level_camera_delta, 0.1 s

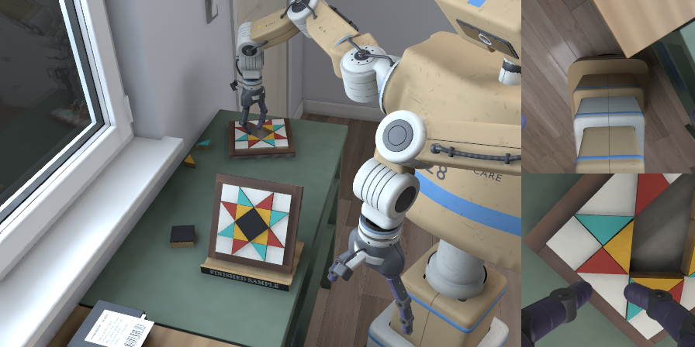R -44 821 1329, 0 100 1, 67 0 74, 24, tips 0 -20 146, 0 20 147. L 158 657 522, 0 100 0, -69 0 73, 126, tips 0 75 146, 0 -74 147. Base. Camera 1730, -2 60 80, 100 3 0

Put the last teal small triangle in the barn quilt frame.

R510500480499500500500t500500500i500500500 L501500500 B500500500
